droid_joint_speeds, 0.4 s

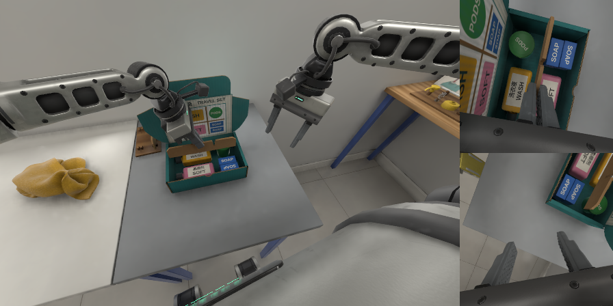R joints 108 78 -105 126 -77 82 -73, 339 -266 981, 0 21 -98, 87 49 10, 61. L joints 90 10 -98 80 -78 65 -32, 453 -75 919, -5 -34 -94, -99 15 0, 4. Torso joints 406. Base. Head -23 50. Camera 111 -29 1274, 59 -25 -77, -38 -92 0

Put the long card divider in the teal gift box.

[0.00, 0.00, 0.00, 0.00, 0.00, 0.00, 0.00, 0.45, -0.13, -0.03, -0.07, -0.06, -0.09, -0.11, -0.03, 1.00, 0.000, 0.000, 0.000, 0.000, 0.00, 0.00]
